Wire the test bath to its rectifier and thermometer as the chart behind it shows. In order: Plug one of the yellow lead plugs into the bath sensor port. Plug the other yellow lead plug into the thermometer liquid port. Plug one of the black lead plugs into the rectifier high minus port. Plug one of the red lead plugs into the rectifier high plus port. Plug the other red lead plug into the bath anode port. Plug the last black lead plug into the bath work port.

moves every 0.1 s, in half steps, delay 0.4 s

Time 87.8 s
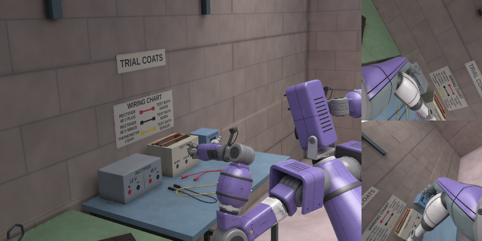C513 R618592698406517531533506594096t515488623i521606624m504606625r487607622e723593685 L519609633495500600598479505096t515512623i521394624m504394625r487393622e533675564

hold
R500498500 L500498500
R501490498e506488487 L501490498e500492500
R501480498e510476476 L501480498e502482501
R503472497e511466474 L501472498e503474499
R503466499e510458476 L501466498e505468497
R501458498e508450475 L501456498e503458497
R501452498502500501500e506450475 L503452499e501452496
R500444500e506450475 L500446500502500501500e500444494
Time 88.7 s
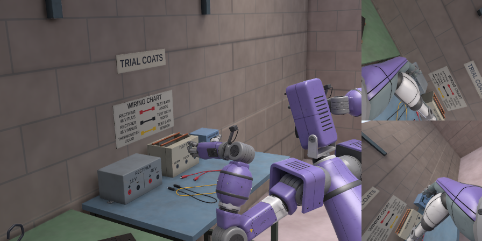C513 R618590698406517531532506594096t515488623i521606624m504606625r487607622e724590683 L519607633495499600598479505096t515512623i521394624m504394625r487393622e533673564

R500450500e504452480 L500452500e502452494
R500458500e503454484 L500458500e503456497
R500462500e503456486 L500460500e503458497
R500460500e503458486 L499460502e501458496
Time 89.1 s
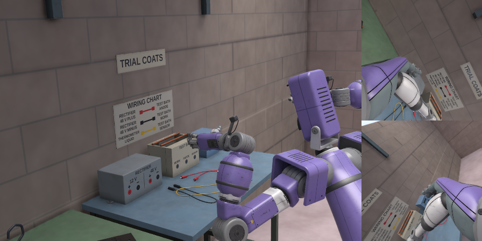C513 R619581697406516531532505594096t515488623i521606624m504606625r487607622e726581677 L519598633495499600598479505096t515512623i521394624m504394625r487393622e534664563

R500460500e503456486 L500460500e501458496
R500458500e503456486 L500460500e501458498
R500460500e502458488 L500462500e501460498
R499462502e502460488 L500460500e501460498
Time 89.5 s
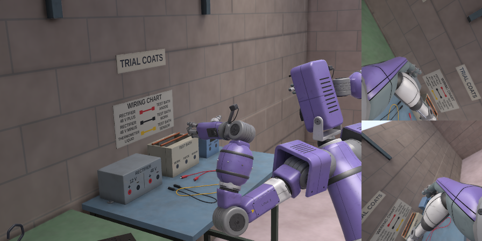C513 R619571697406516531532505594096t515488623i521606624m504606625r487607622e727571673 L519588633495499600598479504096t515512623i521394624m504394625r487393622e534654562

R500464500e502460488 L500462500e501460498
R500462500e501460490 L500462500e501460498
R500462500e501460490 L500462500e501462498
R500462500e502458488 L500462500e501460498
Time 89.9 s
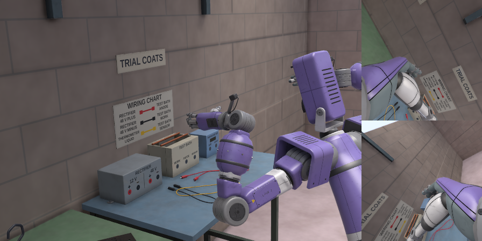C513 R619562697406516531532505594096t515488623i521606624m504606625r487607622e727562671 L519579633495499600598479504096t515512623i521394624m504394625r487393622e535645562

R500460500e502458488 L500460500e501458498
R500458500e501458490 L500460500e501458498
R502458501e501458490 L500458500e501458498
R502458501e502456488 L500458500e500458500
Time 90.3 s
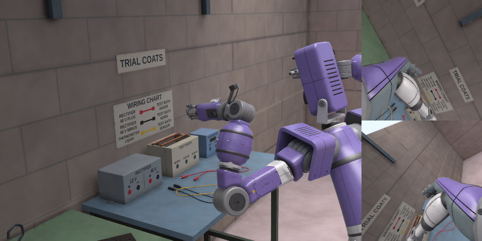C513 R619553697406516531532505594096t515488623i521606624m504606625r487607622e728553668 L519571633495499600598479504096t515512623i521394624m504394625r487393622e535636561

R500456500e503454486 L500456500e500456500
R499456497e501454485 L500456500e501456498
R500460500e500456487 L500460500e501458498
R502458501e502456488 L501460498e503460499
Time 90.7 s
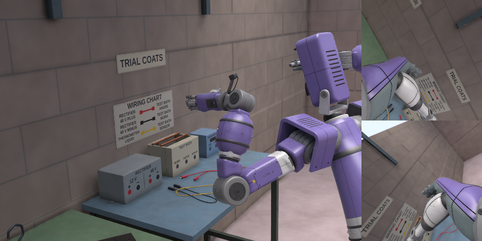C513 R619544697406516531532505594096t515488623i521606624m504606625r487607622e728544666 L519562633495499600598479504096t515512623i521394624m504394625r487393622e535628561

R500460500e502454488 L500462500e502462501
R500458500e501450484 L500456500e502458501
R500460500e501450484 L500458500e502458501
R500464500e501448485 L500464500e504464501
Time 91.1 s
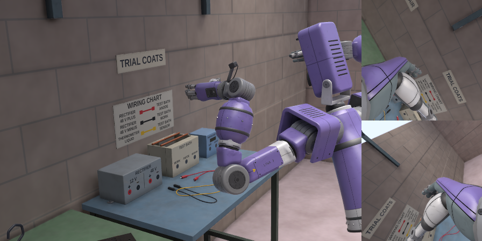C513 R619535697406516531532505594096t515488623i521606624m504606625r487607622e728534663 L519552633495499600598479504096t515512623i521394624m504394625r487393622e535618560

R499472502e499446485 L497472501e508472503
R497482503e498456487 L497482503498500499500e507482504
R497490503498500499500e497472491 L499490504e503488505
R499500504 L499500504
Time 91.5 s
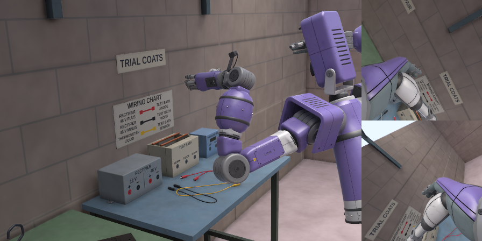C513 R619526697406516531532505594096t515488623i521606624m504606625r487607622e729524660 L519543633495499600598479504096t515512623i521394624m504394625r487393622e536609560

hold
hold
R501496498
hold
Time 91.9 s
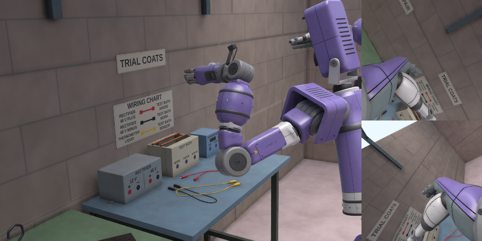C513 R618522698406517531532506594096t515488623i521606624m504606625r487607622e728514657 L519539633495500600598479505096t515512623i521394624m504394625r487393622e537605561

hold
Li499500500m500510500r500504501
Li497500500m500534493r500524499
Li495500500m501554471r501557481
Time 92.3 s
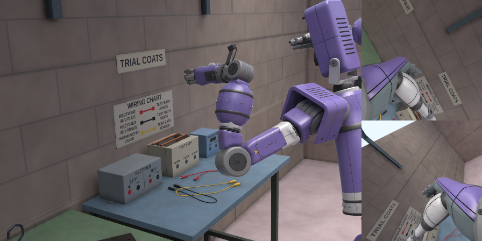C513 R618522698406517531532506594096t515488623i521606624m504606625r487607622e728515657 L519539633495499600598479505096t515512623i521394624m504394625r487393622e537605562

Li495500500m502548457r502559455
Lm501525462r503536450
Lm501507481
Lm501502493r501501489
Lm500501495r500500495
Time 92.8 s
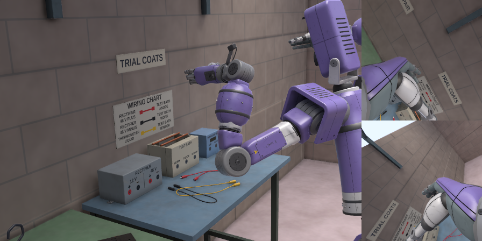C513 R618522698406517531532506594096t515488623i521606624m504606625r487607622e728514657 L519539633495499600598479505084t515512623i518395624m505431616r487424619e537605562

Lm500500496
hold
B502498501
B506494503
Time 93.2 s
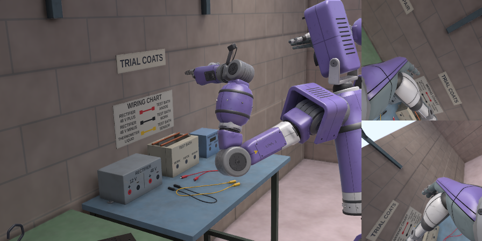C513 R618522698406517531532506594096t515488623i521606624m504606625r487607622e728514657 L519539633495499600598479505072t515512623i515395624m506456578r490460570e537605562

B509491505
B512488507
B515485509
B518481510
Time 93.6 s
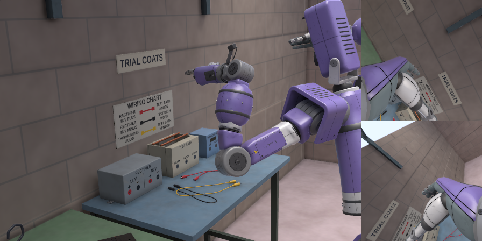C513 R618522698406517531532506594096t515488623i521606624m504606625r487607622e728514658 L519539633495499600598479505072t515512623i515395624m506456574r490460567e537605562

B521479512
B524476513
B527474515
B529472516
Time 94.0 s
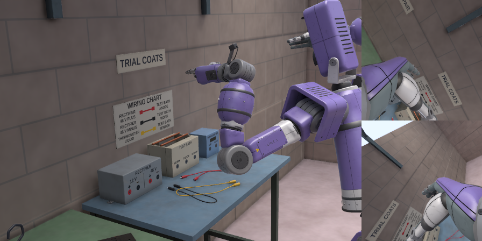C513 R618522704406517529530506595096t515488623i521606624m504606625r487607622e729514666 L520539638493499600598479507072t515512623i515395624m506456574r490460567e539605566

B531470517
L500500500 B533467519
B535465520
B536464520
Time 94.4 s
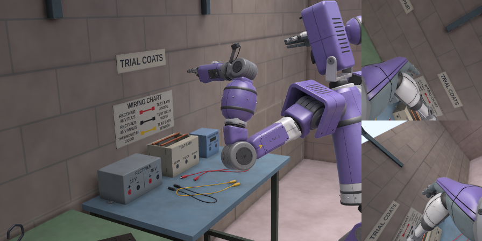C513 R617522717405517525527506596096t515488623i521606624m504606625r487607622e729514683 L521539647489499599597479510072t515512623i515395624m506456574r490460567e544605576

B538463521
B539462522
B539462522
B540462522
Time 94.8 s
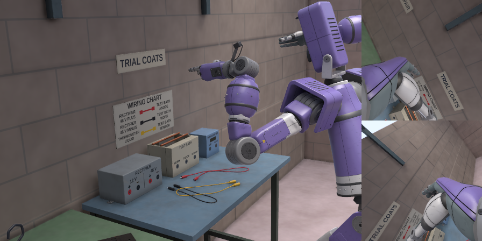C513 R614522734403517520521506598096t515488623i521606624m504606625r487607622e728514707 L523539659484499599596479516072t515512623i515395624m506456574r490460567e549605589

B539462522
B540461522
B539461522
B537463521
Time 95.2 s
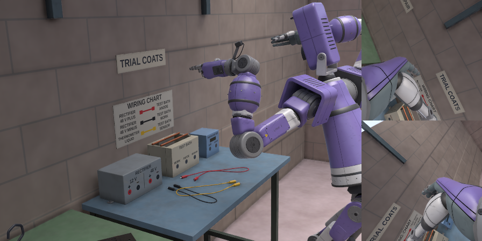C513 R610522755402517514515506599096t515488623i521606624m504606625r487607622e726514734 L524539673477499597595479522072t515512623i515395624m506456574r490460567e555605606

B537463521
B537465520
B534467518
B533468518
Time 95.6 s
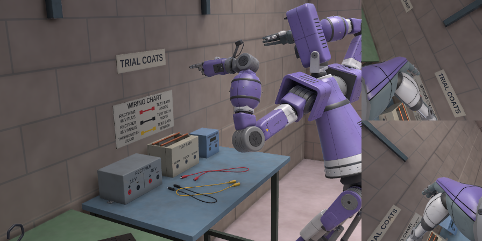C513 R605522775402517507508506599096t515488623i521606624m504606625r487607622e721514762 L524539688471500596594479528072t515512623i515395624m506456574r490460567e559605623

B530470517
B528472516
B525475514
B523478513
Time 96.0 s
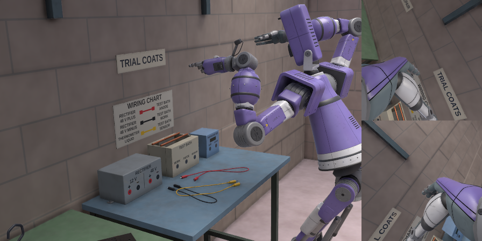C513 R598522793401517501502506600096t515488623i521606624m504606625r487607622e715514788 L523539702465499594592479534072t515512623i515395624m506456574r490460567e562605639

B519481511
B517483510
B514486508
B511489506
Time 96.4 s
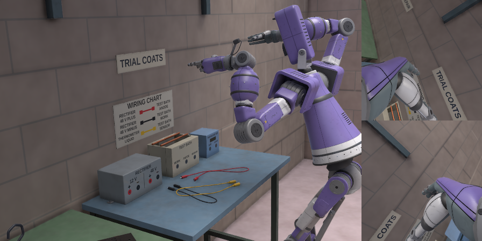C513 R593522807401517497498506600096t515488623i521606624m504606625r487607622e710514807 L522539712461499592590479538072t515512623i515395624m506456574r490460567e564605651

B507493504
B504496502
hold
hold
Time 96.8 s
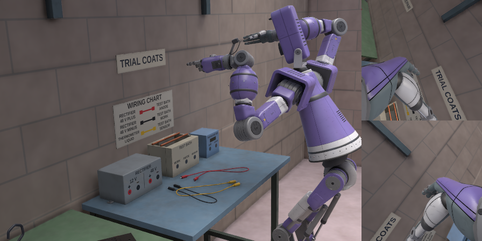C513 R589522816402517494495506600096t515488623i521606624m504606625r487607622e706514819 L521539719458499591589479541072t515512623i515395624m506456574r490460567e564605659

hold
hold
hold
hold
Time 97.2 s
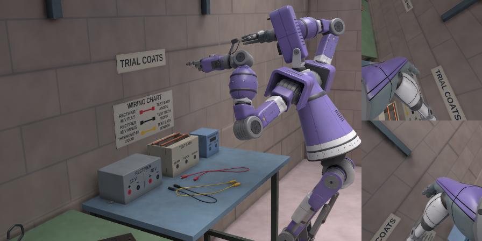C513 R587522818402517493494506600096t515488623i521606624m504606625r487607622e705515823 L520539720457499590588479542072t515512623i515395624m506456574r490460567e565605661

L500502500i500502501
L497510503494502500500t500494502i500512502
L491522508487506500500t500489501i500517499
L483544513477510499500t500489501i500513497
L479564518467514498500t500490499i500510489
L475584523458520499500t500491495i501511484
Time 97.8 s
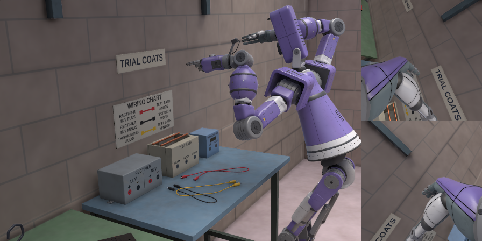C513 R588522818402517493494506600096t515488623i521606624m504606625r487607622e705515823 L520539720457499590588479542072t515512623i515395624m506456574r490460567e565605661

L475598525452526499500t500489489i501511487
L479604525451530501500t500488484i501510494
L484604522455532502500t500490487i501509499
L490608518455534502500t501489492i501505499
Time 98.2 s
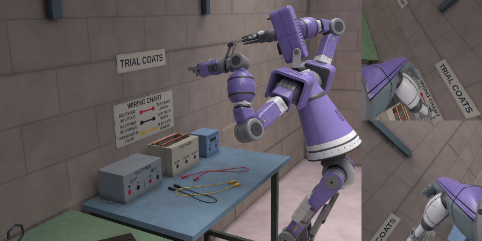C513 R588522818402517493494506600096t515488623i521606624m504606625r487607622e705515823 L517549723464515592591484538049t515500624i515414621m506456574r490460567e566608661

L495610515457536503500t501491497i500505499
L502612513461538502500t501496499
L507616511463542503500i500502500
L513614506465544505500t500499500
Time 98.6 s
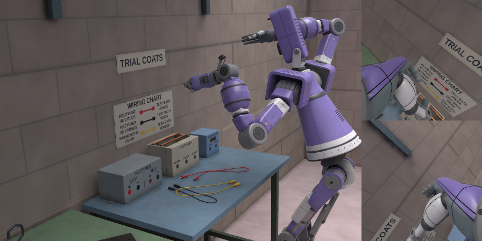C513 R587522818402517493494506600096t515488623i521606624m504606625r487607622e705515823 L514572728483546587598495521027t516484609i517429608m506456574r490460567e570615662

L518612504468546506500t500497500
L525616502471548505500
L530614499475550506500t500497499i500504499m500500499r500500499
L535612497479550508500t500499500i500501500m500501500
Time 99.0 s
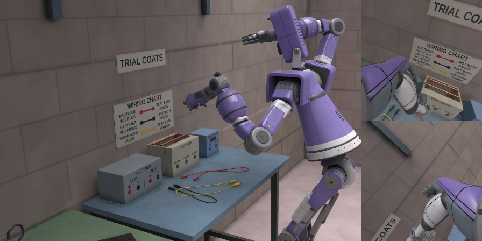C513 R588522818402517493494506600096t515488623i521606624m504606625r487607622e705515823 L515597730506570571600499493018t517477606i517433607m506456574r490460567e575620661

L540614494483552507500t500497499i500503499m500500499
L545610492487552508500t501499501i500499501m500500501
L550610489489554509500
L554608489493554508500m500500501
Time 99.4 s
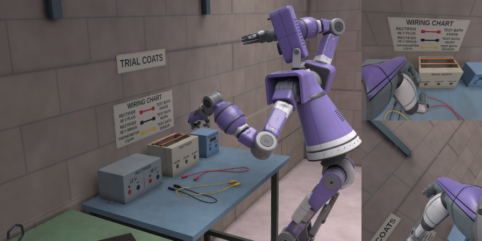C513 R588522818402517493494506600096t515488623i521606624m504606625r487607622e705515823 L520622730524583550591498459014t517474606i517434607m506456574r490460566e581624660

L557604487497552509500
L554602489499544508500
L546598490500536506500
L532586492501526504500
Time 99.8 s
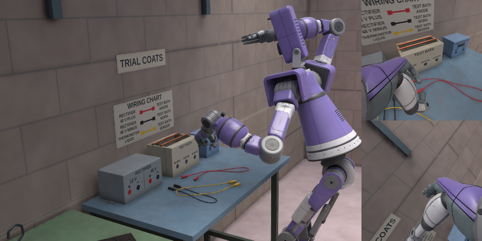C513 R587522818402517493494506600096t515488623i521606624m504606625r487607622e705515823 L530647728534589529569497428012t517472606i518434608m506457574r490460566e589629660

L520570496501516503500
L509550499
L503530499
L500514500
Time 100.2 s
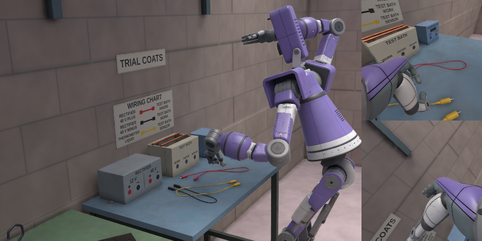C513 R588522818402517493494506600096t515488623i521606624m504606625r487607622e705515823 L542669725537592516542499409012t518472607i518434608m506457574r490460566e596633660

L500504500
hold
hold
L502502501499500502500t500495500i501505500e504506506
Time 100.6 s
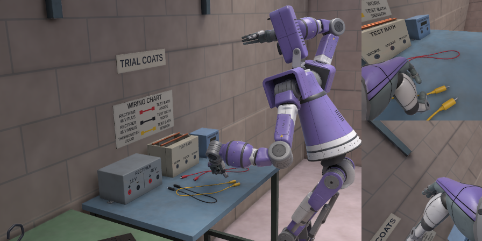C513 R587522818402517493494506600096t515488623i521606624m504606625r487607622e705515823 L545681724537592514535500406012t518472607i518434608m506457574r490460566e598635662

L503506503
L509510505497500501500i501506500
L513514506497502503500i500506500
L513518506497502503500t500499500i500505500
L513518506497500503500t500498500i500506500
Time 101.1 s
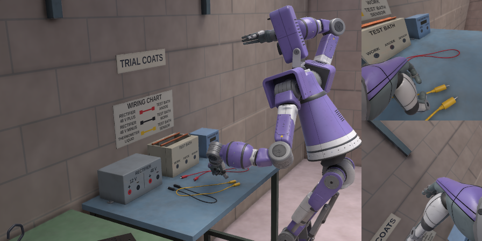C513 R587522818402517493494506600096t515488623i521606624m504606625r487607622e705514823 L545681724536592514535500406011t518471607i518435608m506457574r490460566e599636663

L515518507497500503500t500497500i501506500
L515516507t500496499i501505499
L511518504497502501500
L509518503t500497500
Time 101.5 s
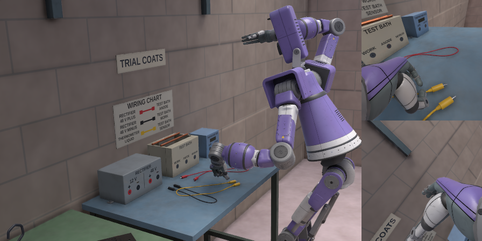C513 R588522818402517493494506600096t515488623i521606624m504606625r487607622e705514823 L547684725535593512535499406002t518467607i518442608m506457574r490460566e601637663

L505518504499500502500t500497500i500501500
L502518501t500497500
L502514501t500496500
L508510503t500499499i500502499
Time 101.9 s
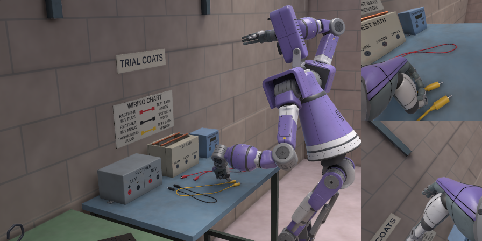C513 R588522818402517493494506600096t515488623i521606624m504606625r487607622e705514823 L550688727534594510534497406000t518463606i519448608m506457574r490460566e603638664

L519508506t500498499m500500497r500499498
L531508508t500498498i500502500r500500497
L539506511m500500497r500500497
L540504511t500496498i500503500m500500497r500499498
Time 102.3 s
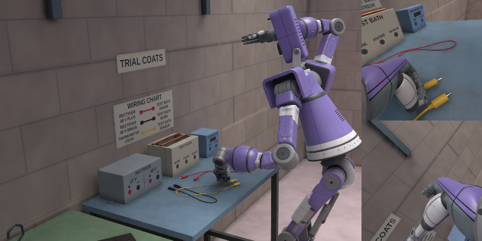C513 R588522818402517493494506600096t515488623i521606624m504606625r487607622e705514823 L550691727533594510534498406000t518461607i520449607m506457574r490460566e604639664

L536502512m500500498r500499499
L530498510
L515486505t501495498i501503499
L498474499501500498500
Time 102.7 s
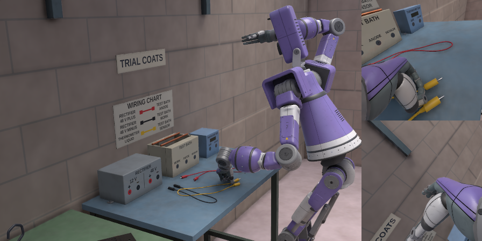C513 R587522818402517493494506600096t515488623i521606624m504606625r487607622e705514823 L555692729533594510534498406000t518461606i520450606m506457571r490460563e608639664

L477462492504500495500t501499499i500499499m500500501r500500501
L465460486506500494500t500506500i499491500m500500503r500501503
L466466489506500496500t500510500i498485501m500500504r500501504
L475476492503500497500t500511502i498486501m500500502
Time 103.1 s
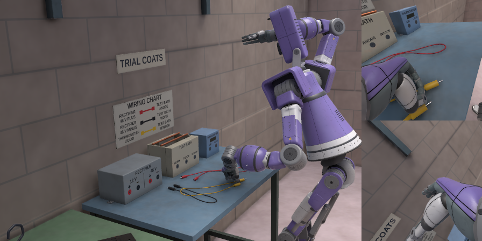C513 R588522818402517493494506600096t515488623i521606624m504606625r487607622e705514823 L561691731533594509534497406000t517461606i520450607m506457570r490459562e612639663

L487488496m500500502
Lt500503500
hold
hold
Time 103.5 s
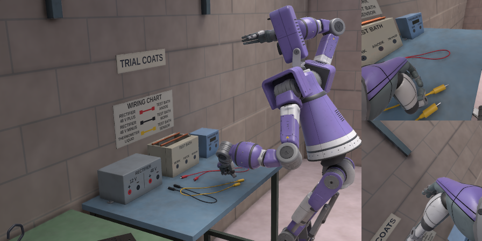C513 R587522818402517493494506600096t515488623i521606624m504606625r487607622e705514823 L555683729536593512534499406001t518466606i519442607m506457572r490460565e606637661

L508504503499498502500
L516510503
L528520505497496503500
L535526508497492503500
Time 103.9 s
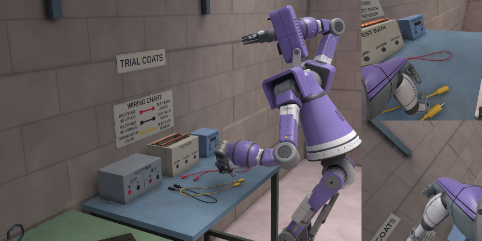C513 R588522818402517493494506600096t515488623i521606624m504606625r487607622e705514823 L554681728537592513534500406012t518472606i518433608m506457574r490460566e605636661

L541530509497492503500e551512506
L537530508497494503500
L529530508497496503500
L519530506
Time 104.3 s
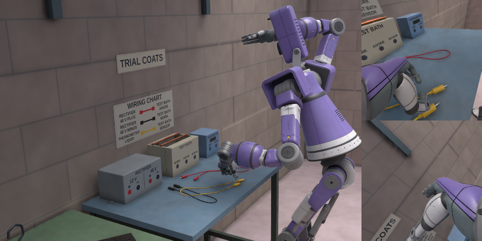C513 R587522818402517493494506600096t515488623i521606624m504606625r487607622e705514823 L558684729534593512537499407012t518472606i518433608m506457574r490460566e608637661

L509526503
L504520501500498500500
L502512501
L503512499
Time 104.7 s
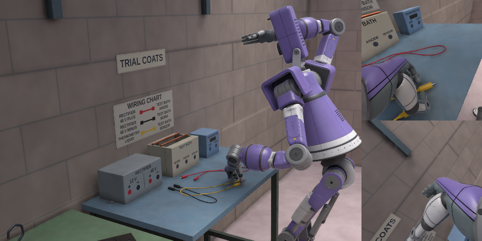C513 R588522818402517493494506600096t515488623i521606624m504606625r487607622e705515823 L565691731532594512540498409012t518472606i518433608m506457574r490460566e618639662

L503514499t499501501
Li499499502
hold
hold
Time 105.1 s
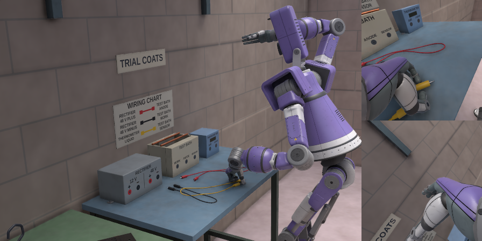C513 R588522818402516493494506600096t515488623i521606624m504606625r487607622e705515823 L565693731531594513541498409012t518472606i518434607m506457574r490460566e619640663

hold
L503508499t500496501i500503502
L502506501
L502506501i500504501
Lt499497500i500505500
L503506497
L503506497t500498500i501504500
Lt500498501i501504501
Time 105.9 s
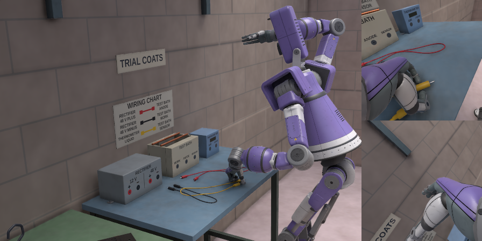C513 R588522818402517493494506600096t515488623i521606624m504606625r487607622e705515823 L565693732531594513541498409009t518470606i518435607m506457574r490460566e619640663

Lt500498501i500504501
Lt500498499i500502499
Lt500491495i501508495m500500497r500500498
Lt502484490i503514490r500500497
